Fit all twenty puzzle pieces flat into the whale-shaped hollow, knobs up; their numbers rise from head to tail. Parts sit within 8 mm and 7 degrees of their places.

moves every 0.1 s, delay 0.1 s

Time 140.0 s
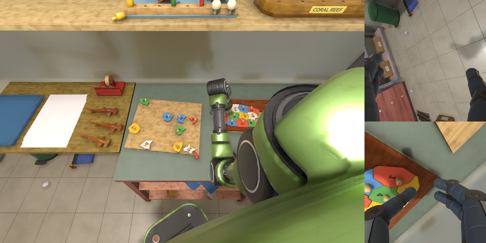C557 R540679393498578563443448563027t500477645i512521647m488521647e537656289 L366705194457579543568560458126t500575645i512426647m488426647e455658216 E468556

R421497480507537547500
R424499482498539549500
R423501483488539548500
R421503483479538545500
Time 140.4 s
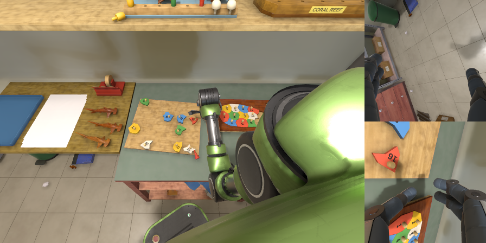C556 R518678388490571570494429571027t500477645i512521647m488521647e536657283 L366705194457579543568560458126t500575645i512426647m488426647e455658216 E468556

R417504482471535539500
R414504482466531532500
R412505482463525522500
R410505482463519513500
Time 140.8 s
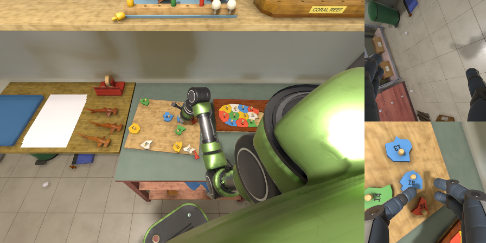C556 R490680382482585550549464579027t500477645i512521647m488521647e532656290 L366705194457579543568560458126t500575645i512426647m488426647e455658216 E468556

R409505483465513504500
R409505482468508497500
R409507483470504490500
R409511483473500485500
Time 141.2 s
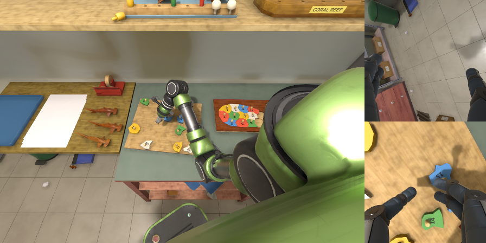C557 R466682377484596523559490580027t500477645i512521647m488521647e520649305 L366705194457579543568560458126t500575645i512426647m488426647e455658216 E468556

R414514483479500485500
R422517482486503489500
R438516484493505494500
R455513488497506498500
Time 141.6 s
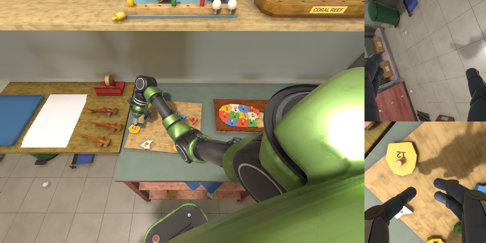C557 R440687371499600501559499580027t500477645i512521647m488521647e502637316 L367705193457579543568560458126t500575645i512426647m488426647e455658216 E468556

R474508493
hold
R496502499
hold
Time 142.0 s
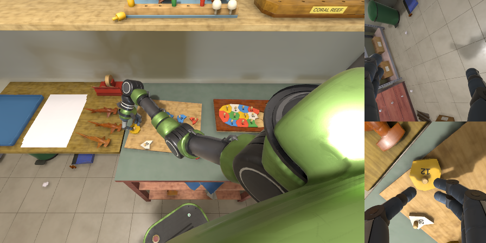C557 R431690369501600499563500578027t500477645i512521647m488521647e498635317 L366705194457579543568560458126t500575645i512426647m488426647e455658216 E468556

hold
hold
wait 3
R502499501
hold
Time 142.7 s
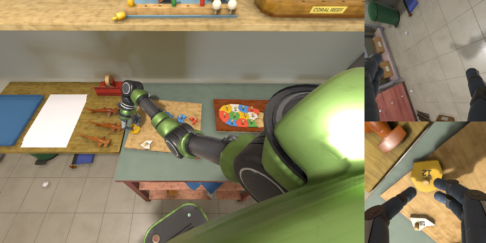C557 R431690369500600500563500578027t500477645i512521647m488521647e498635317 L366705194457579543568560458126t500575645i512426647m488426647e455658216 E468556

hold
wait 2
R502505498501501500500t500505500i500494500m500495500
R502510498
R502514498t500505500i500494500m500495500
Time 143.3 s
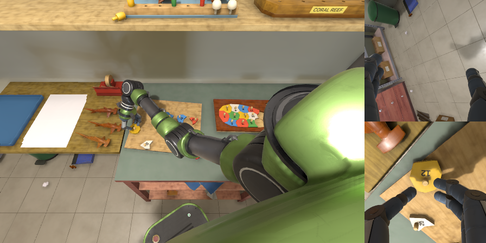C557 R431691369500600500563500577023t500479645i512519647m488519647e499635317 L366705194457579543568560458126t500575645i512426647m488426647e455658216 E468556

R501514499t500505500i500494500m500495500
R501512499t500505500i500494500m500495500
R501509499t500505500i500494500m500495500
R501505499500500501500t500505500i500494499m500495500
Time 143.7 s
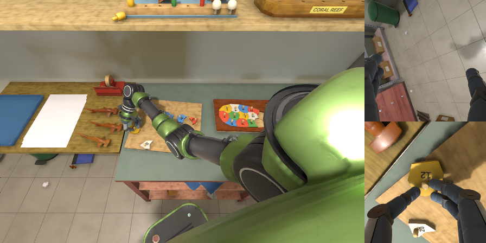C557 R431695369501600500564499577009t500486645i512512647m488513647e499635316 L366705194457579543568560458126t500575645i512426647m488426647e455658216 E468556

Rt500502500i500494499m500495500
Rt500499500i500499499m500495500
Rm500494500
Rt500503499i500497499m500499499
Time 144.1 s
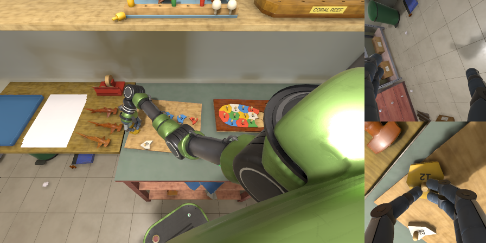C557 R431696369500600500564500577006t500486646i512510647m488507647e499635316 L366705194457579543568560458126t500575645i512426647m488426647e455658216 E468556

Rt500505498m500500499
hold
Rt500504499
R501498500i500496499
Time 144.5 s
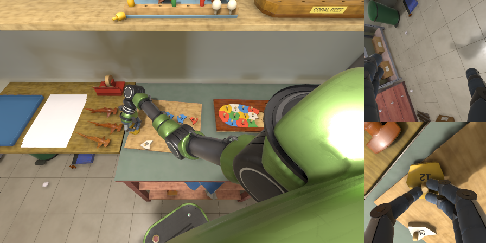C557 R431696368500600500564500577004t500488645i512511647m488507646e499636316 L366705194457579543568560458126t500575645i512426647m488426647e455658216 E468556

R501490500
R501480500
R503470500
R506465500500498500500
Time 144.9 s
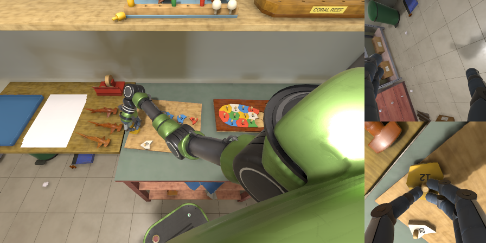C557 R431693368500600500564500577004t500488645i512511648m488507646e499636316 L366705193457579543568560458126t500575645i512426647m488426647e455658216 E468556

R519467501500495500500
R533472502501492501500
R551479503506493507500
R565483504513496513500
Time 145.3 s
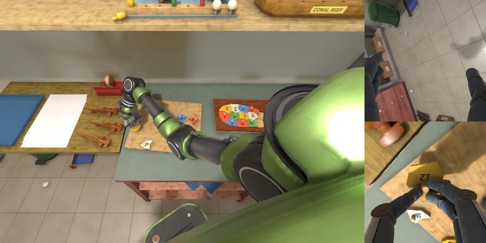C557 R437684369499600501560500580004t500488645i512511648m488507646e504639315 L367705194457579543568560458126t500575645i512426647m488426647e455658216 E468556

R578486503520497518500
R586487502526496519500
R590489502532491515500
R590491502537487508500
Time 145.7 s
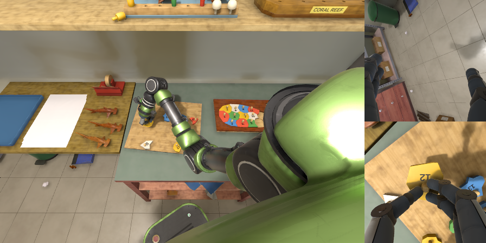C557 R459679371481596521557494582004t500488645i512511648m488507646e523652300 L366705193457579543568560458126t500575645i512426647m488426647e455658216 E468556

R587492503541480497500
R584493503543475488500
R578494503541469477500
R572495502537465469500
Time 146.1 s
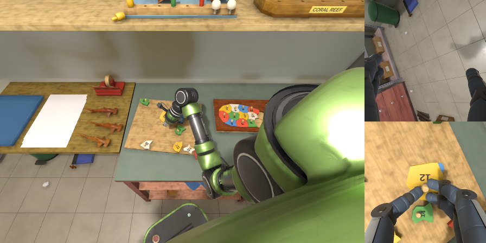C556 R485677374473580554539458582004t500488645i512511648m488507646e535658281 L366705194457579543568560458126t500575645i512426647m488426647e455658216 E468556

R566496502531463462500
R561498503524462458500
R559499504517461454500
R559501505509461452500
